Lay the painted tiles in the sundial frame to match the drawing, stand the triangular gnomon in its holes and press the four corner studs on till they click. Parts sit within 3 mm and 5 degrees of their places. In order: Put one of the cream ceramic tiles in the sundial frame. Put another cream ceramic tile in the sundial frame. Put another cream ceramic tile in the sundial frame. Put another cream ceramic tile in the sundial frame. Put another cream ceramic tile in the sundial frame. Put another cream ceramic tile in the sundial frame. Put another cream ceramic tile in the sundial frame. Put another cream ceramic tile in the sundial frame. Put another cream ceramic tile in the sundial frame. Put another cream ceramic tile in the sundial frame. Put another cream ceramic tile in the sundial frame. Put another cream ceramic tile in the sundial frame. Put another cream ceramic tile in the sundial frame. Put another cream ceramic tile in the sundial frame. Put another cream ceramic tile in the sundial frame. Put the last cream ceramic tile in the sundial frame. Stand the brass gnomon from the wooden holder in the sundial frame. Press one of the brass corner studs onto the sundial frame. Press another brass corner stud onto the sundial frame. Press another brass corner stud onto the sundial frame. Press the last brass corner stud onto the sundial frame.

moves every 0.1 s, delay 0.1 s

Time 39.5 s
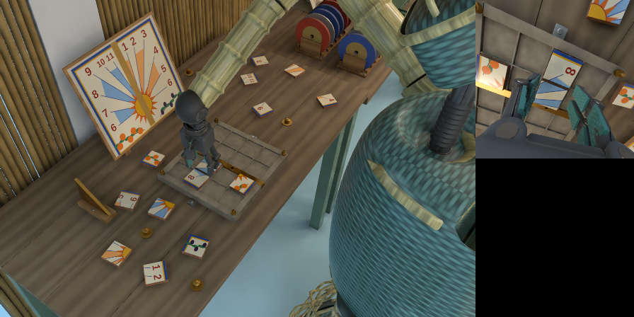C548 R474759477505600508410501543062e551633530

R466499457498471499500e469519481
R466500457497471500500e469521480
R466500457497472500500e471521479
R466500457497472500505e471521477
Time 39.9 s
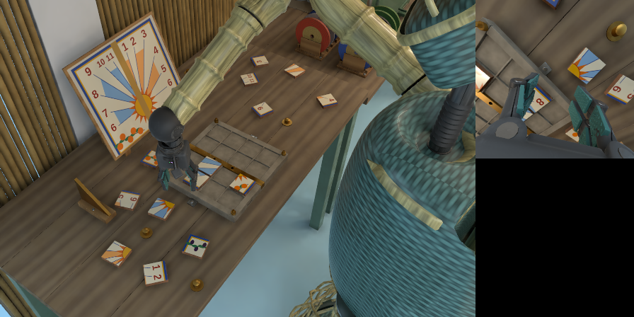C548 R459758458504600506400504500066e537641521

R466500457497471501500e471521475
R466500458498471501500e472522473
R466500457498472501500e473523471
R466502457498472501500e475522470
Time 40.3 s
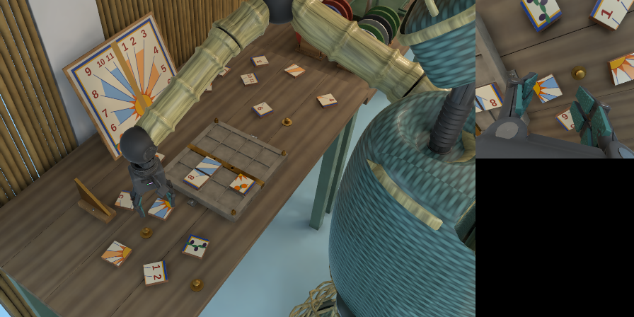C548 R444758439503600504410504457071e524651510

R466503458498471501500e475524468
R467507459498473501500e476525466
R470512462498475502500e479526468
R477515471499481502500e484523474
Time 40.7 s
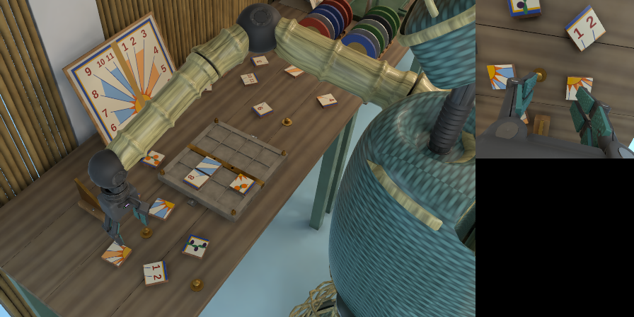C548 R429760420502600502436502423071e513662495

R487518483500489502500e490518484
R494514493500495502500
R498507499499498501500
hold
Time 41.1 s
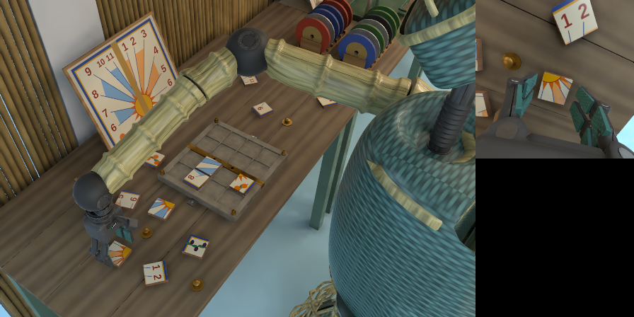C548 R422766411500600501453501412071e508670486

hold
hold
R501508500
R502516501501500500490
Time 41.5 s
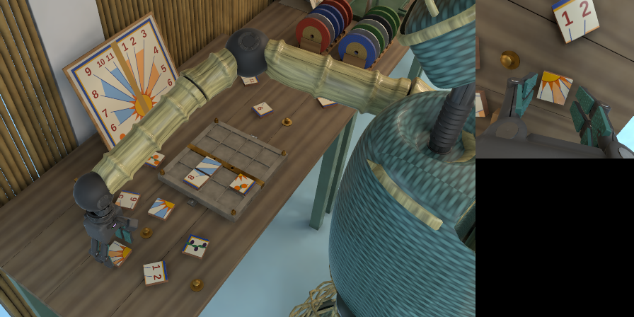C548 R422767411500600500453500412071e508671487

R501513500
R500505500
hold
hold
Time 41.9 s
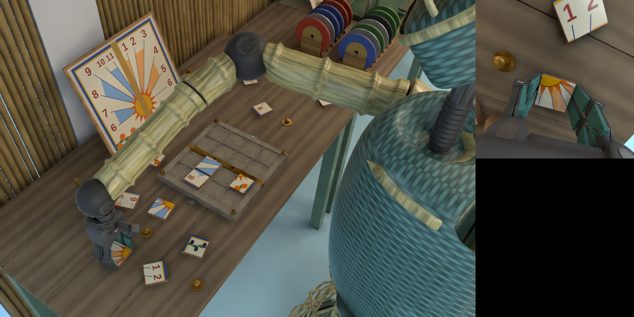C548 R423772411500600501453501412061e507673486

R500500500500500500492
hold
R500500500
hold
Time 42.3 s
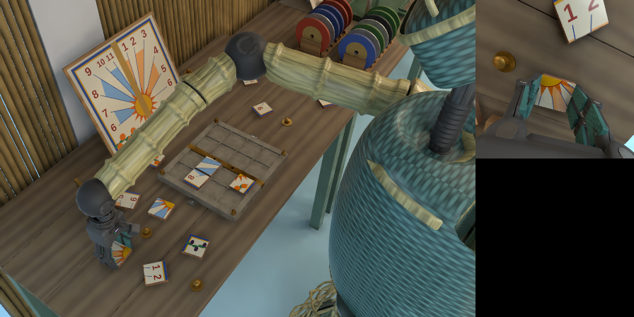C548 R423772411500600501453501412056e507672486

hold
R500494500
R501487501500501500500
R505478505500504500500e507486510
R512474511500507500500e510482517
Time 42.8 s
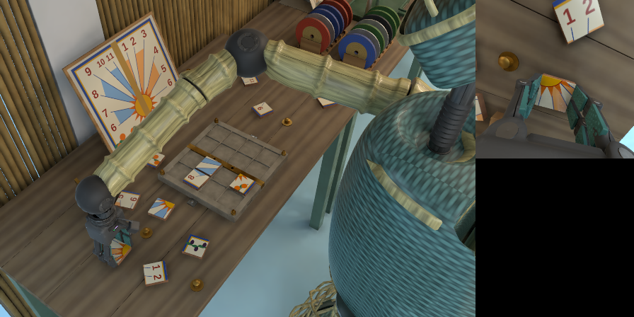C548 R423768412500600501452501412056e508670486

R521476520499512500500e515478526
R527483527499516500500e519476531
R530490530500518499500e521478531
R531494530500518499500e522480530
